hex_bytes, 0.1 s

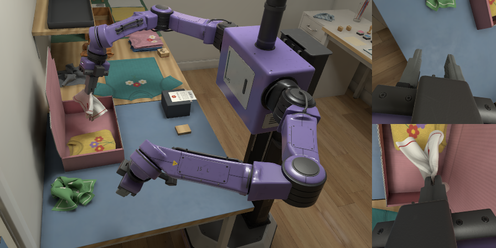R -314 684 976, -26 94 -21, -75 -34 -57, 4. L -119 709 562, -36 87 33, 30 -22 93, 42. Base. Camera 896, 5 64 76, 100 -7 0

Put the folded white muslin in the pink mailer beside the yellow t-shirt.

7C582A83B7E9839768F3B8008008008008008008E1800800800
